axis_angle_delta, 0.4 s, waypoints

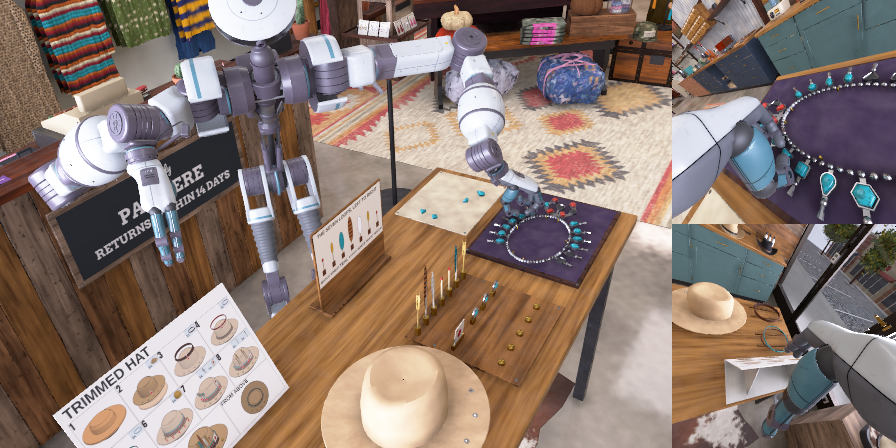R 720 -325 388, 0 0 -100, 100 0 0, 119, tips 21 -14 152, 30 130 154, 6 130 155. L 478 682 19, 4 3 -100, -17 -99 -4, 5, tips 24 -39 133, 27 -74 135, 9 -55 85. Base. Camera 1797 -195 1067, -81 17 -56, 27 96 -10

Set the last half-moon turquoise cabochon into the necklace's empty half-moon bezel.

right position: 0.0 0.0 0.0; thumb: 0.0 0.0 0.0
left position: -1.7 -0.8 1.9; rotation: -0.07 0.01 -1.00 3.4; gripper: 0.6; thumb: 0.0 0.0 0.1; index: -0.1 -0.3 0.0; middle: -0.1 0.0 0.7
base: 0.0 0.0 0.0
